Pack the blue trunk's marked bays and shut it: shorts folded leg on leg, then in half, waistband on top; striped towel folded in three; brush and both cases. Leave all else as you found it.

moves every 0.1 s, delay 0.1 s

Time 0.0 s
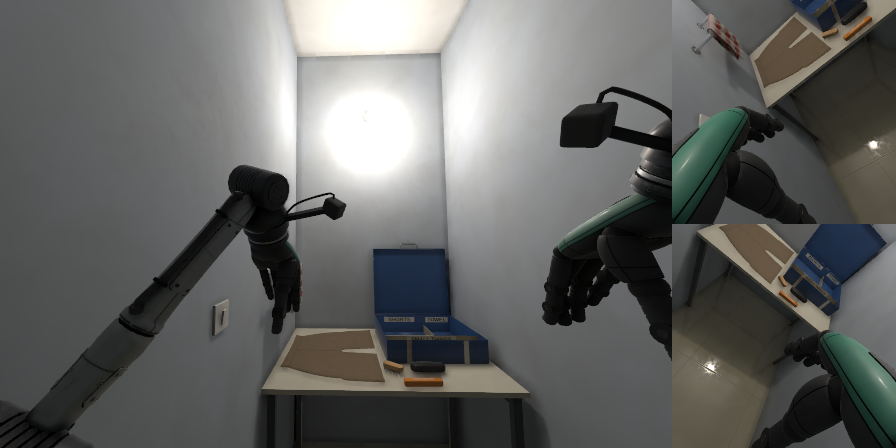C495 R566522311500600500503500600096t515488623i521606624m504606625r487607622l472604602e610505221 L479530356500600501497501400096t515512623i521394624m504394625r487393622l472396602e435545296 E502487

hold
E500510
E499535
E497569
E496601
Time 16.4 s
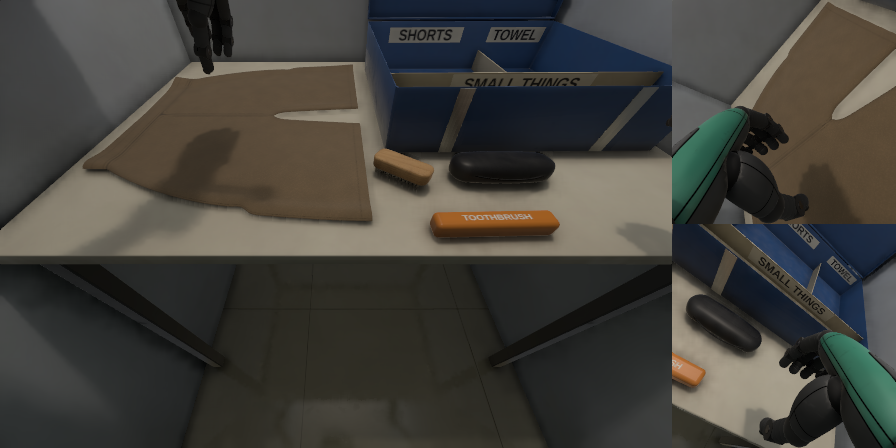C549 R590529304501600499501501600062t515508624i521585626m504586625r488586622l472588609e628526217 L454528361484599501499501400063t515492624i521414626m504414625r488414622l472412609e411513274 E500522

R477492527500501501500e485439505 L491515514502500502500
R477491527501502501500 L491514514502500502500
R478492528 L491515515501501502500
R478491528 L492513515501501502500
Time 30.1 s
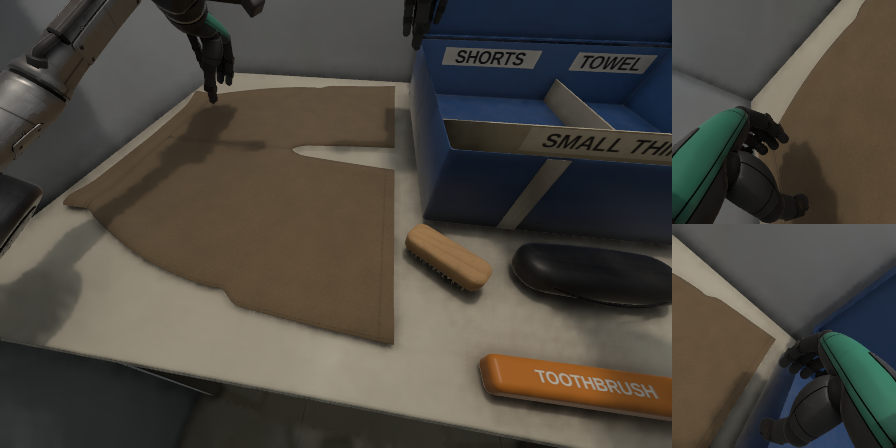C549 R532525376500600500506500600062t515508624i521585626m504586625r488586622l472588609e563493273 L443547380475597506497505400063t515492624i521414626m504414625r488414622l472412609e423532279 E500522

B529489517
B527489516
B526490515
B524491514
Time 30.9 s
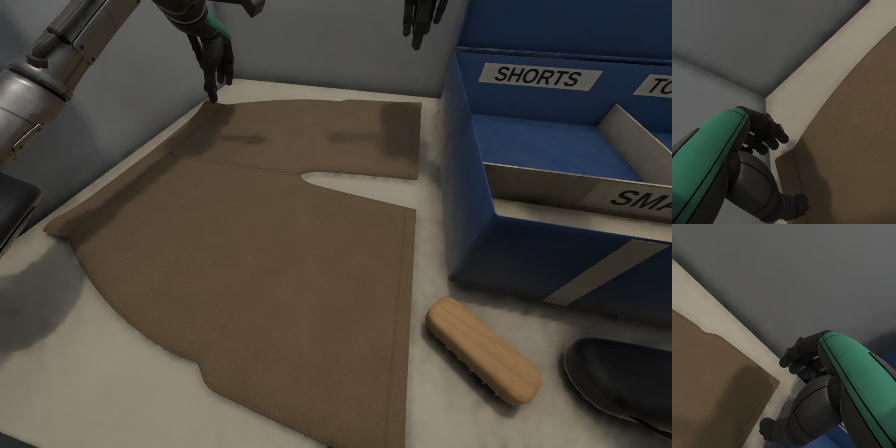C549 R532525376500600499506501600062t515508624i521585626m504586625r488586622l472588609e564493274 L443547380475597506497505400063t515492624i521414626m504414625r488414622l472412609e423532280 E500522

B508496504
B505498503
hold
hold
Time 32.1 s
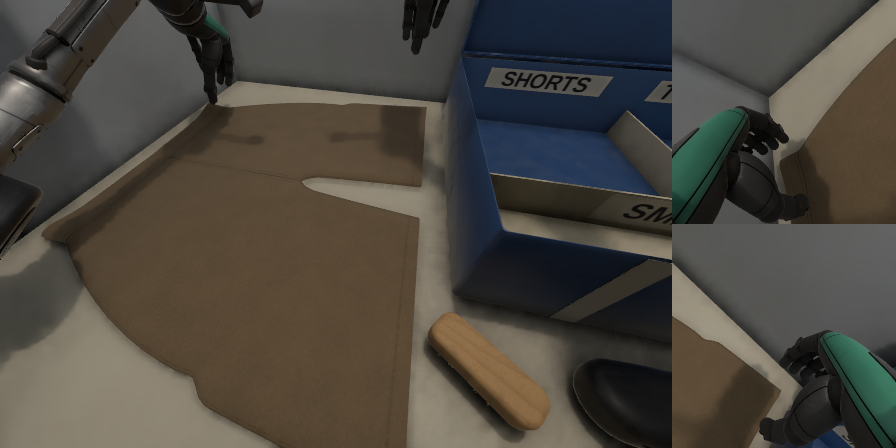C549 R533529377500600500506500600062t515508624i521585626m504586625r488586622l472588609e564494276 L442548381477597506497505400063t515492624i521414626m504414625r488414622l472412609e423533281 E500522

R505531510500501500500 L489511504499501496500
R505530509501502500500 L489509503499501496500
R505531509 L489508503499501496500
R505531510 L489509503499501496500
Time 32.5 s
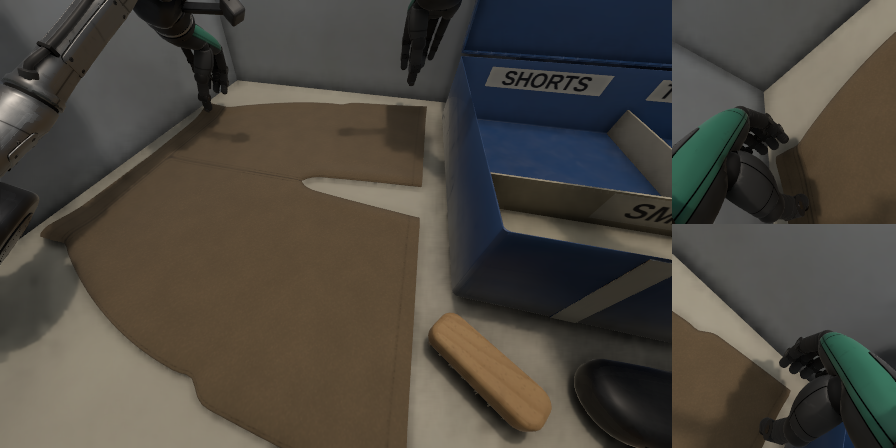C549 R535542382500600500509500600062t515508624i521585626m504586625r488586622l472588609e565500278 L438552382483598504495503400063t515492624i521414626m504414625r488414622l472412609e421534280 E500522

R505530510500501500500 L490510503499501497500
R503523506 L494509502500501498500
R501515502 L498507500
R501511500 L500505499
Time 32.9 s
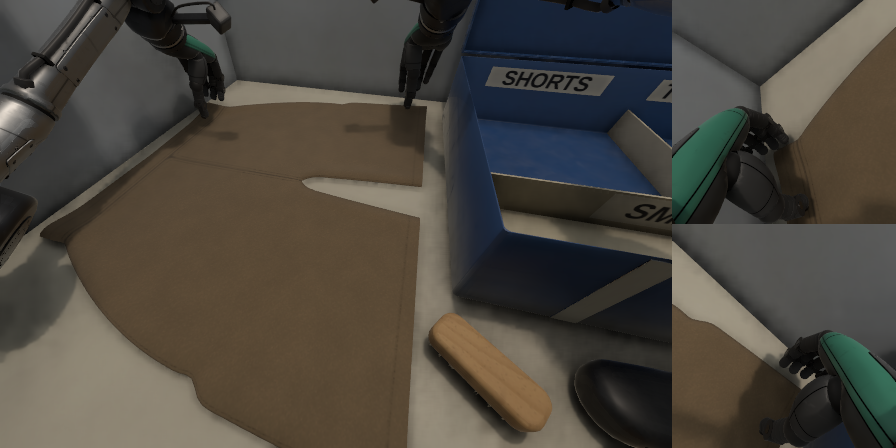C549 R536553385500600500510500600062t515508624i521585626m504586625r488586622l472588609e564506280 L435556383487599503494502400063t515492624i521414626m504414625r488414622l472412609e420535279 E500522

R501512500 L500504500
R500512501 L500506500
R500511501 L500506500
R500506500 L500503499
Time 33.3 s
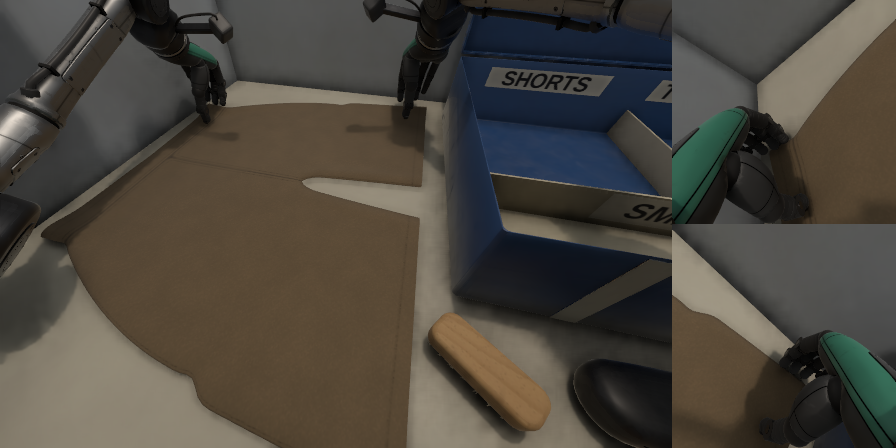C549 R537558385500600500510500600062t515508624i521585626m504586625r488586622l472588609e564508281 L435559383487599504494503400063t515492624i521414626m504414625r488414622l472412609e420537279 E500522

R500502500
hold
hold
R500501499 L500501500
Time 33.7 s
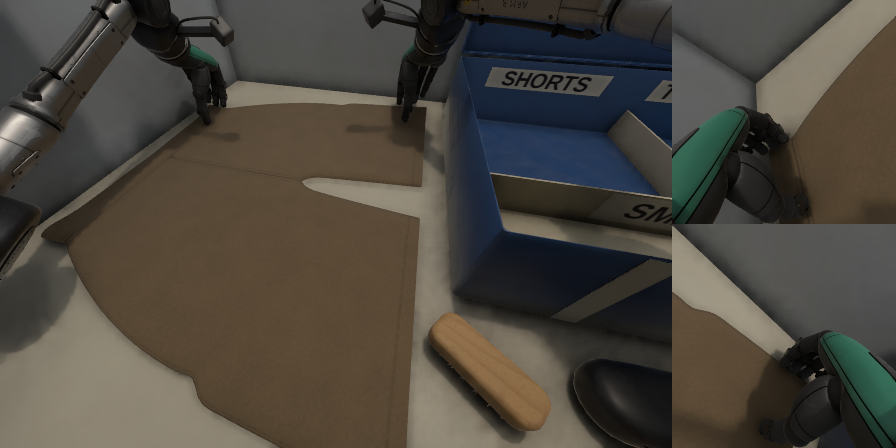C549 R537559385500600500510500600062t515508624i521585626m504586625r488586622l472588609e564509281 L435559383487599504494503400063t515492624i521414626m504414625r488414622l472412609e419537279 E500522

R500502499 L500502500
R500502500 L500502500
R500502500 L500502499
R500502500 L500503499
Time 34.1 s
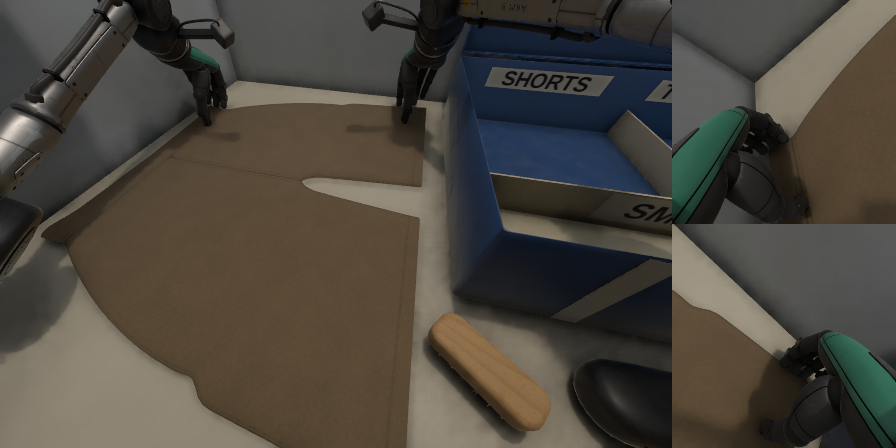C549 R537560385500600500510500600062t515508624i521585626m504586625r488586622l472588609e565509281 L435560383487599504494503400063t515492624i521414626m504414625r488414622l472412609e419538279 E500522

R500502499
R500502500 L500503500
hold
R500501500
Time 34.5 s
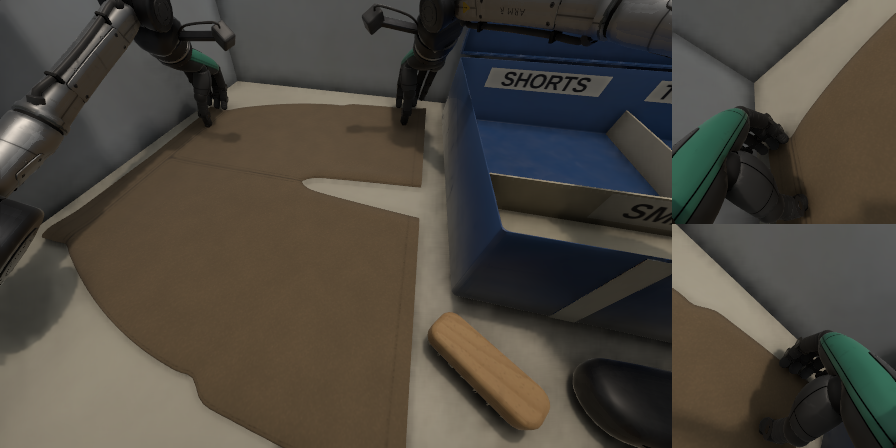C549 R537561386500600500510500600062t515508624i521585626m504585625r488586622l472588609e565509281 L435561384487599504494503400062t514492624i521414626m504414625r488414622l472412609e419538279 E500522

hold
Rt500503500i500498500m500497500r500497500l500496500 Lt501497501i500502500m500503500r500503500l500504500
R500502499t500505500i500496500m500495500r500495500l500494500 L499503499t501494500i500504500m500505500r500505500l500506500
R500503498t500505500i500496500m500495500r500495500l500495500 L499503498i500504500m500505500r500505500l500506500
R500503497t500505500i500495500m500495500r500495500l500494500 L499503497i500504500m500505500r500505500l500506500
R500503497t500505500i500495500m500495500r500495500l500494500 L499503498t500495500i500505500m500505500r500505500l500506500
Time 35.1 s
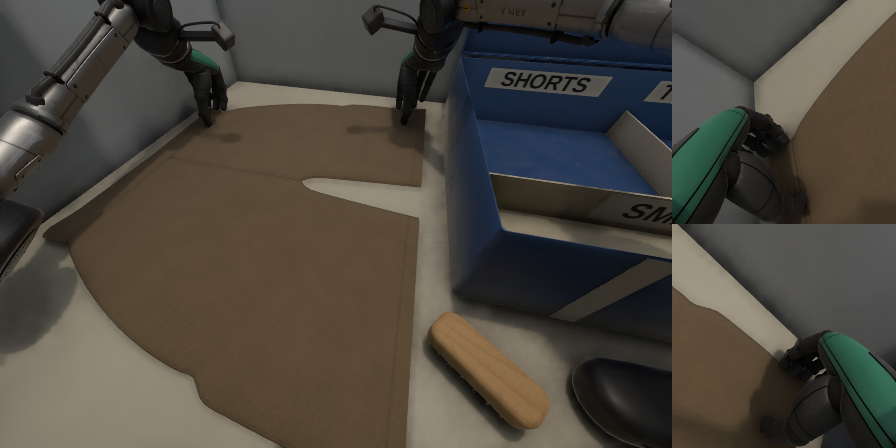C549 R537561385500600500510500600056t515511624i521582626m504582625r488582622l472583609e565509281 L435561383487599503494502400056t515489624i521418626m504418625r488418622l472418609e419538279 E500522

R500503498t500504500i500495500m500495500r500495500l500494500 L499503498i500505500m500505500r500505500l500506500
R500503498t500504500i500495500m500495500r500495500l500494500 L500503497t500495500i500505500m500505500r500505500l500506500
R500503497t500504500i500494500m500495500r500495500l500495500 L499503497i500506500m500505500r500505500l500506500
R500503497t500504500i500494500m500495500r500495500l500495500 L499503498t501496500i500506500m500505500r500505500l500505500
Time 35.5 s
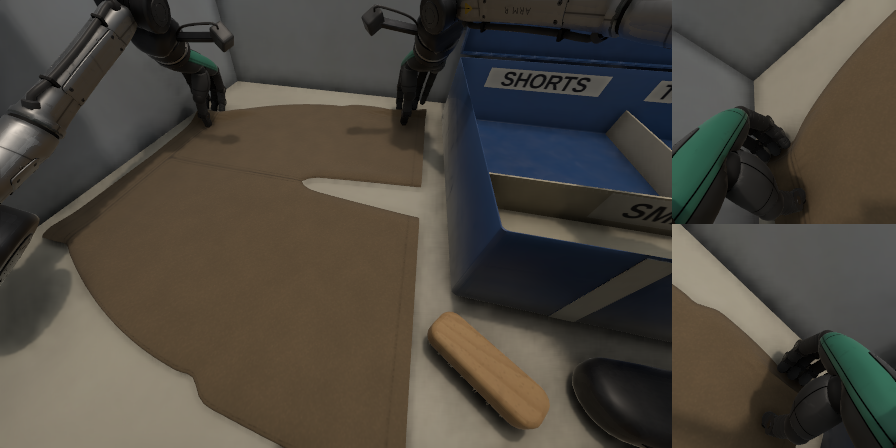C549 R536561384500600500510500600046t515515624i521577626m504576625r488575622l472575609e567508281 L435561382487599504494503400046t514485624i521423626m504424625r488425622l472426609e417539278 E500522

R500503497t500504500i500494500m500495500r500495500l500495500 L499503498t501496501i500506500m500505500r500505500l500505500
R500503498t500504500i500494499m500495500r500495500l500495500 L499503497t500496501i500507500m500505500r500505500l500505500
R500503498t500504500i500493499m500495500r500495500l500495500 L499503497t500495500i500507500m500505500r500505500l500505500
R500503497t500504500m500495500r500495500l500495500 L499503497t501494500i500507500m500505500r500505500l500505500
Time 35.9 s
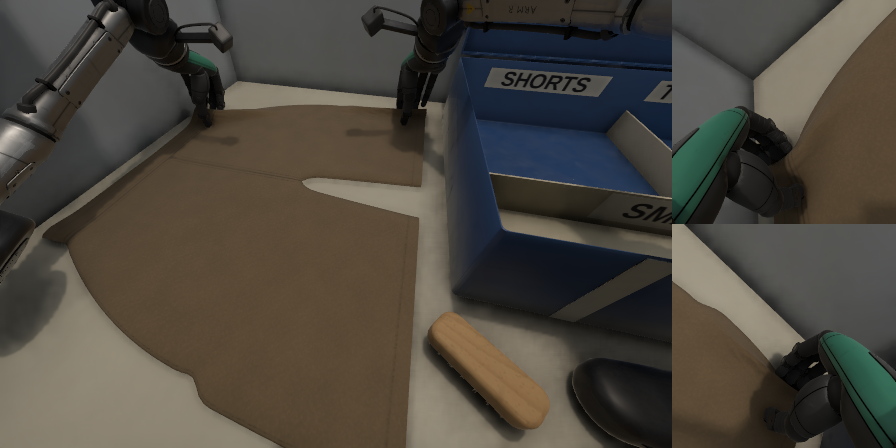C549 R536561383500600500510500600034t515520624i521569626m504569625r488569622l472568609e568507280 L435560381487599504494503400035t514480625i521430626m504431625r488431622l472432609e416540278 E500522

R501503497t500504500i500496500m500495500r500495500l500495500 L499504497t500494500i500507500m500505500r500505500l500505500
R501503497t500504500i500497500m500495500r500495500l500495500 L499503497t500495500i500508499m500505500r500505500l500505500
R500503498t500504500i500496500m500495500r500495500l500495500e506503499 L499503498t500494500i500508499m500505500r500505500l500505500
R500503498i500496500m500495500r500495500l501495500e505501499 L499504498t500494500i500507500m500505500r500505500l500505500
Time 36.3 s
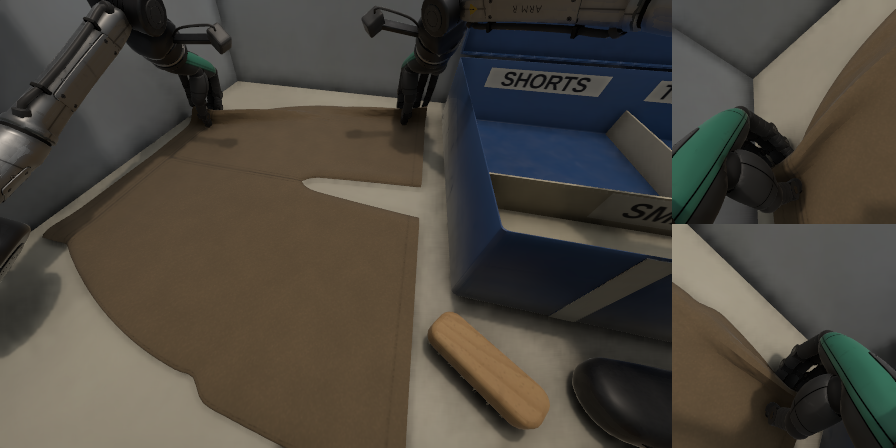C549 R536561381500600500510500600023t515525624i521564625m504563625r488562622l472562609e570506280 L435560379487599504494503400021t515474625i521439626m504437625r488437622l472439609e415541277 E500522

R500503497t500504500i500496500m500495500r500495500l501495500e505499498 L499503498t501494500i500506500m500505500r500505500l501505500
R500503497i500496500m500495500r500494500l500495500 L498503497t501493500i500507500m500505500r500505500l501505500
R500503498t500503501i500496500m500495500r500494500l500495500 L499504498t501493500i500507499m500505500r500505500l500505500
R500503497t500503501i500496500m500495500r500494500l500495500 L499504497t500492499i500508498m500506500r500505500l500505500
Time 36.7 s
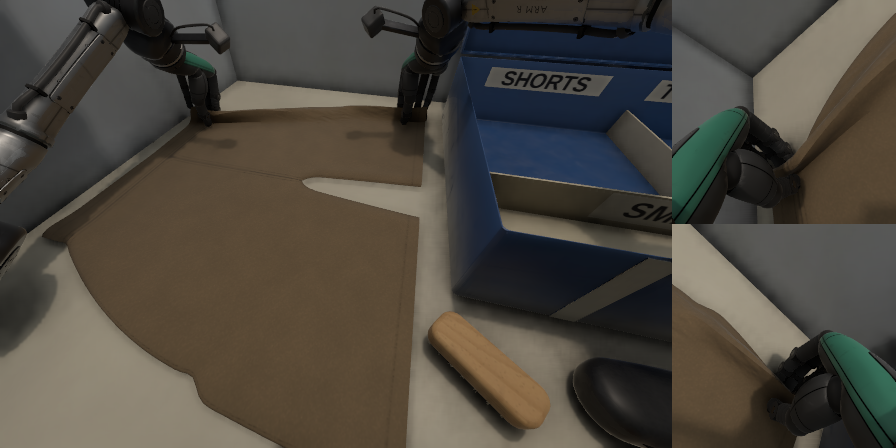C549 R536561380500600500510500600013t515530624i521559625m504557625r488556622l472555609e571506279 L434560378487599504494503400010t515469625i521446626m504443626r488444622l473445609e414542276 E500522

R500503497t500504500i500496500m500495500r500494500l500495500 L499504497t500491499m500506500r500506500l500504500
R500504498t500505500i500495500m500495500r500495500 L499504498t501497499i499503499m500506499r500506500
Rt499505500i500495500m500495500 L499504498t501490497i499506498m500503498
R501504499t500505500i500494499m500495499 L499504499t502476491i498514494m500507496
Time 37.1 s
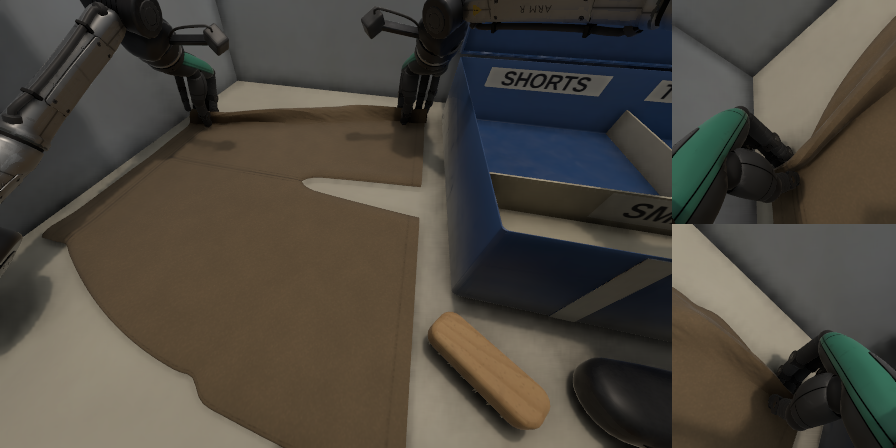C549 R536561379500600500510500600004t515534624i521555626m504552626r488548622l472549609e572505279 L435560377487599504494503400004t515467626i522448626m504448627r487450622l472451609e413543275 E500522

Rt500503500i500493499 Lt504464485i498521491m501509495
Rt500509497 Lt505461481i497523489m501511494
Rt501523491i498488495m500493496
Rt503535484i497481491m501489494
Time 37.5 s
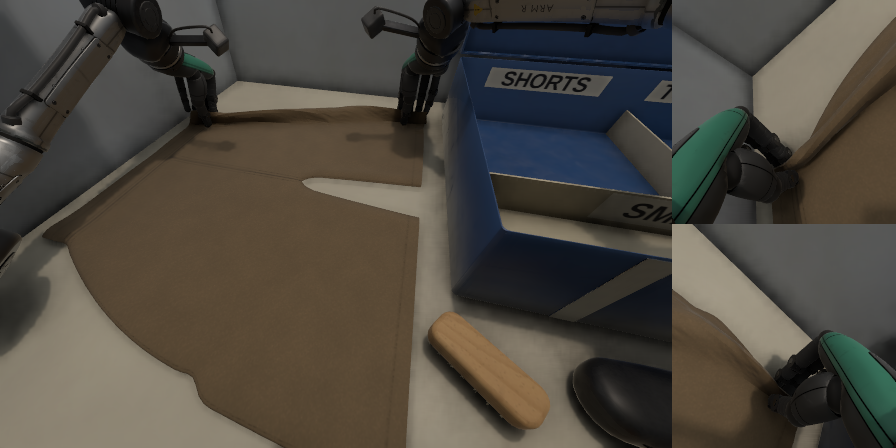C549 R536561379500600500510500600002t516534625i522552626m504550626r488547622l472549609e573505279 L435560377487599504494503400001t514465625i521449626m505448626r487452622l472451609e413543275 E500522

Rt504538481i498480490m501488493
hold
hold
Rm498489494
R500503500
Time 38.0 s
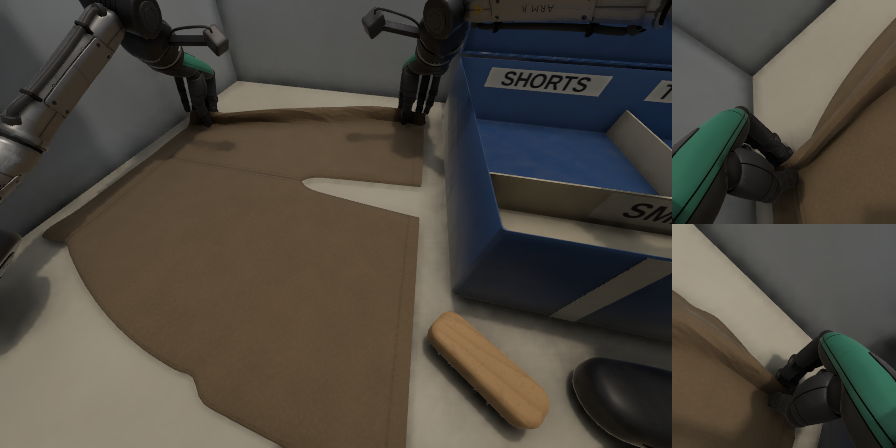C549 R536561379500600500510500600000t517536625i521552626m508549626r488547622l472549609e573505279 L434560377487599504494503400001t515465625i522449626m504448626r487452622l472451609e413543275 E500522

R500498499 L500501500500500502500
R499492499 L500498499500500503500
R499486498 L500495499500501504500
R499482497 L500493498501501504500
R499482496 L501492497501501503500
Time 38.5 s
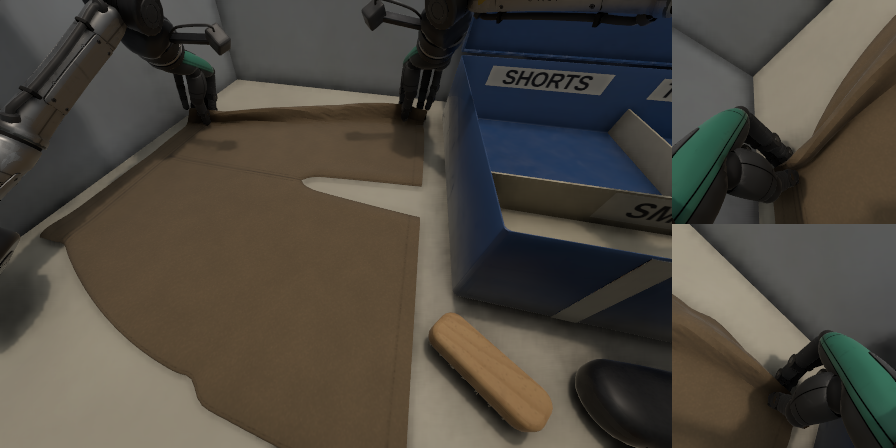C549 R536558378500600500510500600000t517536625i521552626m508550626r488547622l472549609e573503277 L434559376483599504493503400001t515465625i522449626m504448626r487452622l472451609e413542275 E500522

R499484497 L501493498501500503500
R499484498 L501493499501500504500
R499483497 L502493498501501504500
R498481493 L501492497500501504500
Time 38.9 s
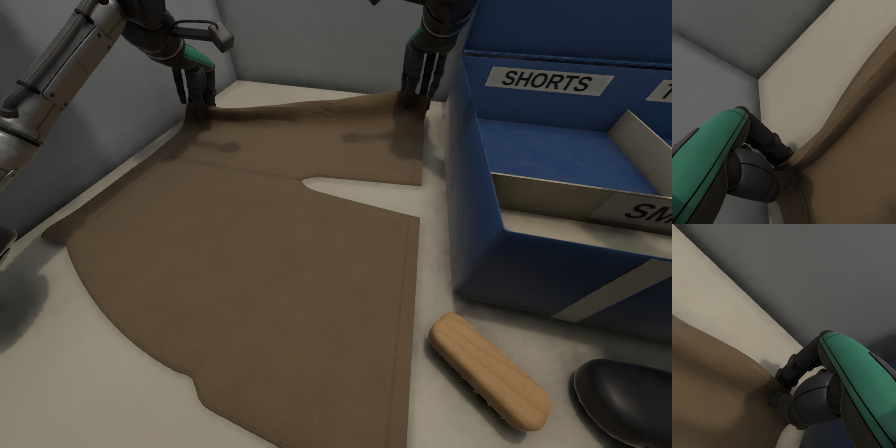C549 R536551377500600500510500600000t517536625i521552626m508550626r488547622l472549609e573500276 L435556375478597506492504400001t515465625i522449626m504448626r487452622l472451609e413541275 E500522

R497478489500501500500 L500492496500501504500
R497476487500502500500 L501492496500501504500
R497477487 L501493496501501504500
R497477488500501500500 L501493497501501504500
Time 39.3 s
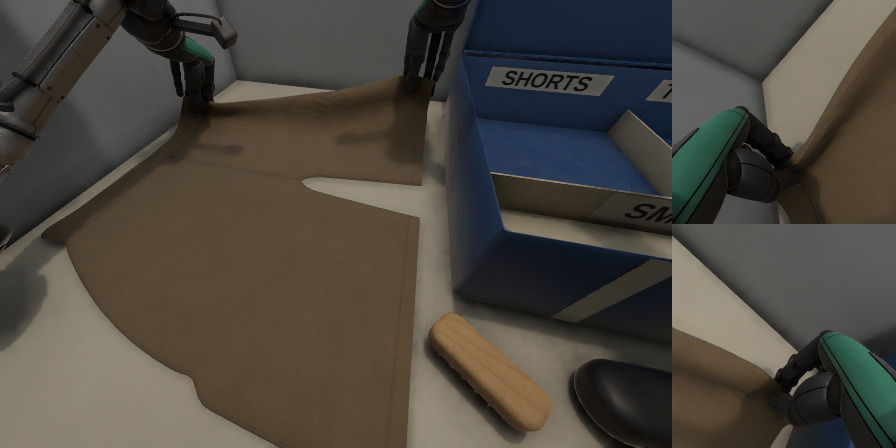C549 R534542373500600500511500599000t517536625i521552626m508550626r488547622l472549609e575496274 L435553374473596506491504401001t515465625i522449626m504448626r487452622l472451609e412540275 E500522

R496476488500501500500 L501493497501501504500
R496476487 L501492497500502504500
R495477486500501500500 L501492496500502504500
R495479484 L500493495500501504500
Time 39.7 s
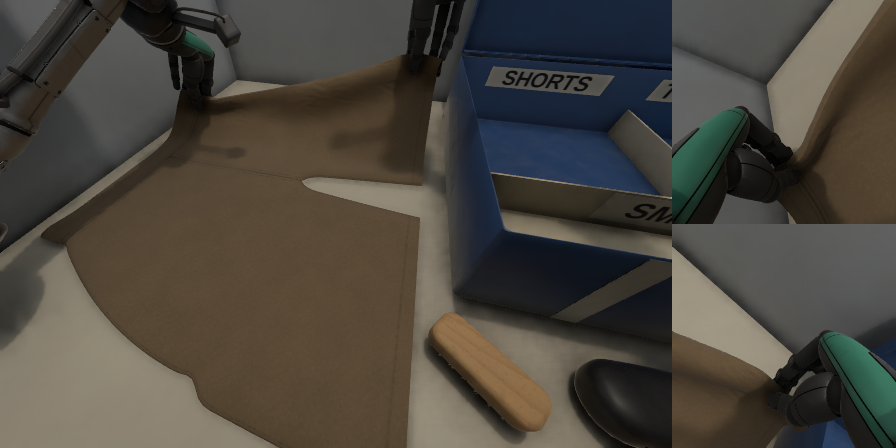C549 R533533368500600500512500599000t517536625i521552626m508550626r488547622l472549609e576491271 L435550373468594508489504401001t515465625i522449626m504448626r487452622l472451609e412539275 E500522

R495482481499501500500 L500494495501501504500e496496498
R495483480e507493493 L500494495501501504500e496496499
R494483479500501500500e509497494 L501493495500501503500e497496499
R494484479500501500500e509500496 L500494495500501503500
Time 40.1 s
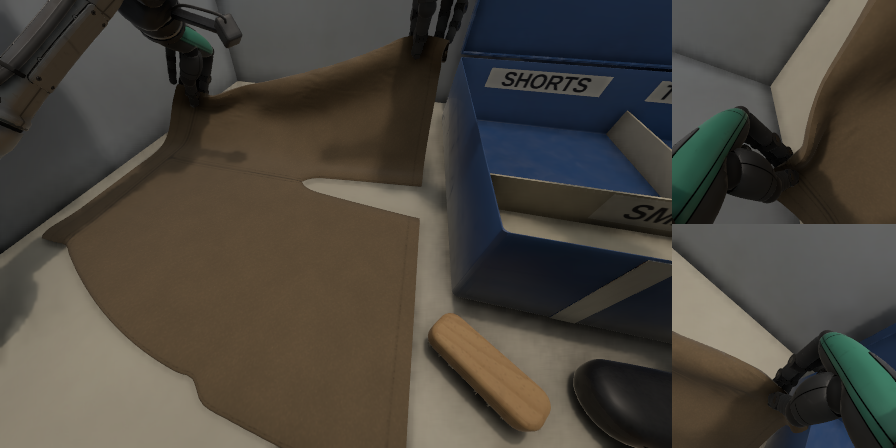C549 R531525361500600500514500599000t517536625i521552626m508550626r488547622l472549609e578487268 L435547371462592510487505401001t515465625i522449626m504448626r487452622l472451609e411538275 E500522

R494483480500501500500e508500496 L500493495500502504500
R494483479499501500500e507501497 L500493495500502504500
R494483479499501500500e506501498 L500493495500502503500
R494483479500501500500e505501499 L500493495500501503500
